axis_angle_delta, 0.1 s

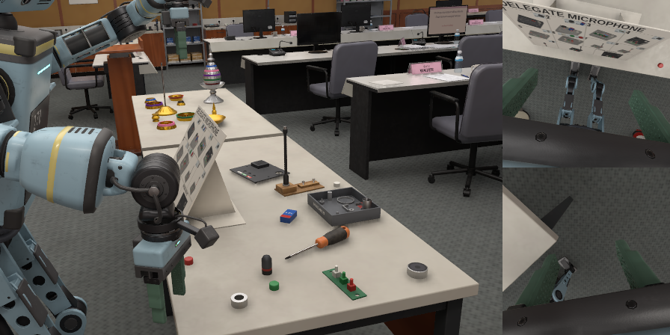R 375 -647 146, 0 0 -100, -45 -89 0, 68. L 481 90 464, 0 0 -100, 0 -100 0, 110. Base. Camera 378 -1353 608, 19 93 -33, 98 -21 -4

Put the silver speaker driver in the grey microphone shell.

right position: 0.1 -4.9 -3.1; rotation: -0.08 -0.12 -0.99 3.5
left position: 0.0 0.0 0.0
